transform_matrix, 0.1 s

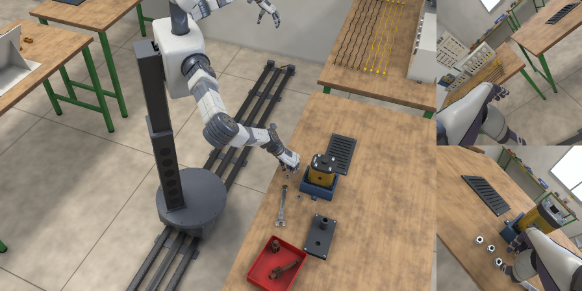R 371 -500 57, 0 0 -100, 89 -46 0, 14, tips 15 27 125, 15 68 126, 7 44 74, -10 41 66, -21 39 60. L 645 425 217, 0 0 -100, -76 65 0, 96, tips 15 10 123, 21 -103 125, 4 -104 126, -13 -104 122, -29 -103 103. Base. Camera -216 -1457 1372, 19 66 -73, 95 -30 -3
right matrix: 0.455 0.890 0.003 0.371 0.890 -0.456 0.001 -0.500 0.002 0.002 -1.000 0.057; gripper: 0.014; thumb: 0.015 0.027 0.125; index: 0.015 0.068 0.126; middle: 0.007 0.044 0.074; ring: -0.010 0.041 0.066; little: -0.021 0.039 0.060
left matrix: -0.652 -0.758 0.004 0.645 -0.758 0.652 0.001 0.425 -0.003 -0.003 -1.000 0.217; gripper: 0.096; thumb: 0.015 0.010 0.123; index: 0.021 -0.103 0.125; middle: 0.004 -0.104 0.126; ring: -0.013 -0.104 0.122; little: -0.029 -0.103 0.103
base: 0.000 0.000 0.000

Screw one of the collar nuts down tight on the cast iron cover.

right matrix: 0.460 0.888 0.003 0.370 0.888 -0.460 0.000 -0.501 0.002 0.002 -1.000 0.056; gripper: 0.013; middle: 0.007 0.044 0.073; ring: -0.010 0.041 0.065
left matrix: -0.652 -0.758 0.004 0.645 -0.758 0.652 0.001 0.425 -0.004 -0.003 -1.000 0.217; middle: 0.004 -0.105 0.126; little: -0.028 -0.103 0.103
